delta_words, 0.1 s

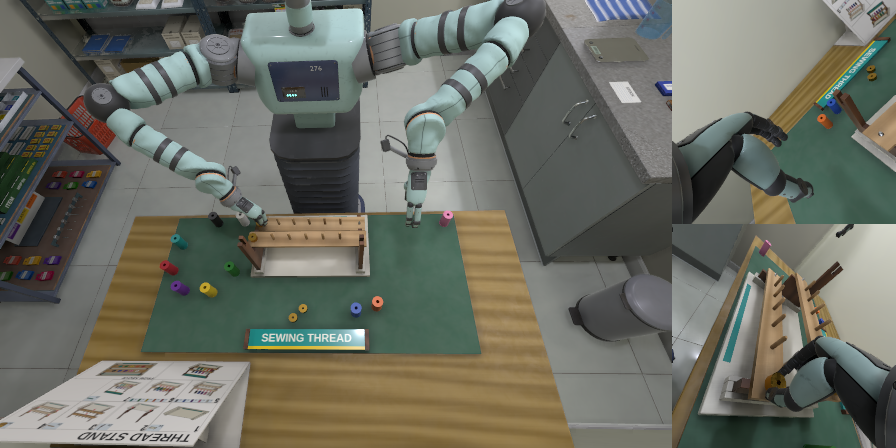R -281 820 459, 0 100 -1, 86 0 -51, 9, tips 13 24 104, 13 54 106, 5 37 53. L 145 646 384, 0 100 0, 2 0 100, 61, tips 13 -3 105, 18 -76 105, 4 -76 105. Base. Camera 913, -5 88 48, 100 5 0

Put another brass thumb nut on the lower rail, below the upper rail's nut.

R left 1 up 1 tipaway 0 close 9t500502500i501498500 L right 0 open 1t500501500i500500500m500500500 B500500500
